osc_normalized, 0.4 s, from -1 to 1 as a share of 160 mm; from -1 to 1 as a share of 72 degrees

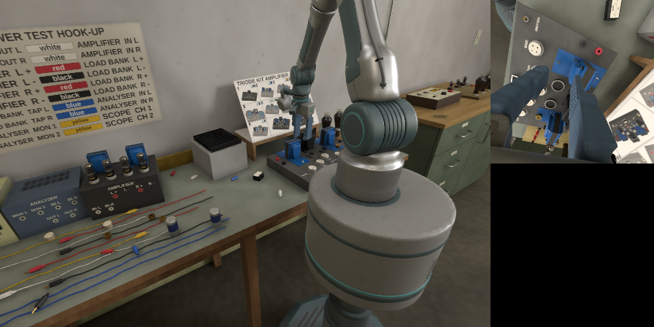R 400 -260 166, 5 -2 -100, 99 -15 5, 40. Base. Camera -122 610 589, 61 -62 -49, -74 -67 -7

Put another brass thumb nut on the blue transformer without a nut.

[0.212, 0.560, -0.061, 0.000, 0.008, 0.227, 0.10, 0.000, 0.000, 0.000]
